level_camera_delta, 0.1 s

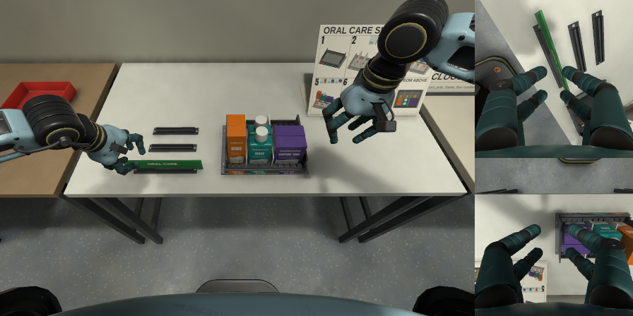R 235 380 314, -1 100 2, -100 -1 -1, 32, tips 18 -24 131, 19 25 131, -19 24 131, -19 -24 131. L -271 480 319, 11 94 33, 34 -35 87, 18, tips 19 18 131, 19 -16 131, -19 -17 130, -19 17 130. Base. Head 0 57. Camera 1482, 0 84 54, 100 0 0

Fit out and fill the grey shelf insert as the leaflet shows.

R564484470498500500499i500500500m500500500r500500500 L519546524513465496504t500502501i500497501m500498501r500502501 B500500500
